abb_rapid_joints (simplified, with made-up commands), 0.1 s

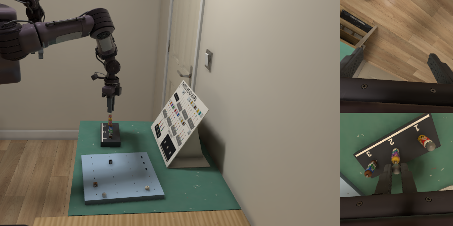R joints 105 11 -129 82 -55 19 -148, 532 -76 145, 0 0 -100, 77 64 0, 15. L joints 3 122 0 127 -72 27 131, 350 374 320, 0 0 -100, 0 100 0, 110. Torso joints 808. Base. Camera -267 -1477 764, 59 72 -36, 79 -61 8
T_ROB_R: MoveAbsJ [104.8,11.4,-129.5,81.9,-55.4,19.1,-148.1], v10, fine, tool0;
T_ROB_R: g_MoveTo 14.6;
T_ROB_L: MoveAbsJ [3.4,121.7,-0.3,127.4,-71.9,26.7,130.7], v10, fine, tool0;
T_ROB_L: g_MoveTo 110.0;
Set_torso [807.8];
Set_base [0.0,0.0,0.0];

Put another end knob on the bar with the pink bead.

T_ROB_R: MoveAbsJ [104.8,11.4,-129.6,81.9,-55.3,19.1,-148.3], v10, fine, tool0;
T_ROB_R: g_MoveTo 0.0;
T_ROB_L: MoveAbsJ [3.3,121.7,-0.3,127.4,-71.9,26.7,130.7], v10, fine, tool0;
Set_base [-0.1,-0.2,0.0];
